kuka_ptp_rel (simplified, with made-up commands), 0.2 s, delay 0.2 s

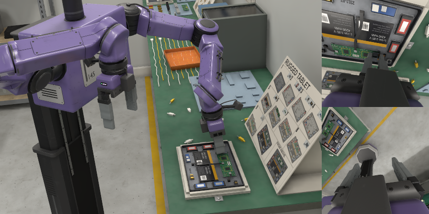R joints 154 66 48 128 -26 -110 89, 369 -249 333, 0 0 -100, 0 -100 0, 94. L joints 73 35 84 101 36 95 75, 481 112 43, 12 8 -99, -55 84 0, 21. Torso joints 814. Base. Camera 1003 -1065 882, -47 75 -46, 87 49 -8

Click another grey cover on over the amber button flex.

R: PTP_REL {A1 -0.09, A2 -0.20, A3 0.06, A4 -0.08, A5 0.01, A6 0.12, A7 -0.01}
L: PTP_REL {A1 -0.42, A2 -0.16, A3 -0.16, A4 -0.47, A5 -0.07, A6 -0.58, A7 0.07}
L: GRIP(0.0)
